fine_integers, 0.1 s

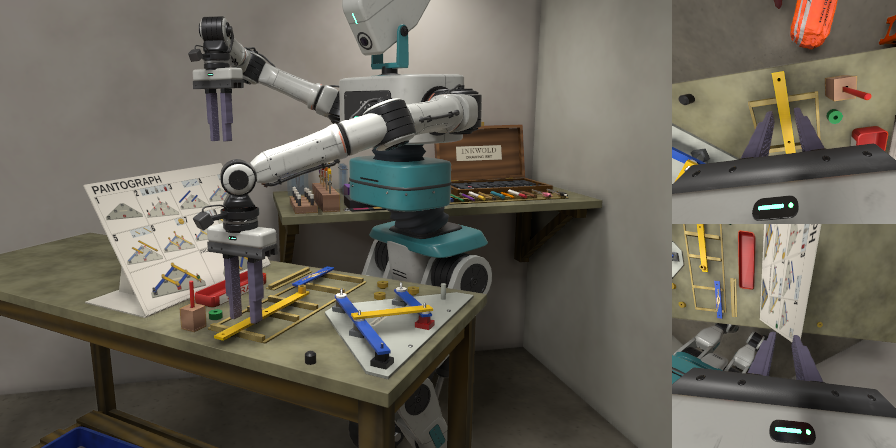R 470 -180 338, 0 0 -100, 42 -91 0, 31. L 617 267 35, 0 1 -100, 45 -89 -1, 38. Base. Camera 1026 1241 435, -52 -83 -22, -84 54 -2
46966,-17966,33775,-30642,-6818,-58,3111,61706,26717,3530,-30514,-7200,-29,3812,0,0,0

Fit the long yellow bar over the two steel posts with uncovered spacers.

46963,-17980,33778,-30639,-6818,-60,3111,61754,26682,2283,-30512,-7198,-53,3812,1,3,1
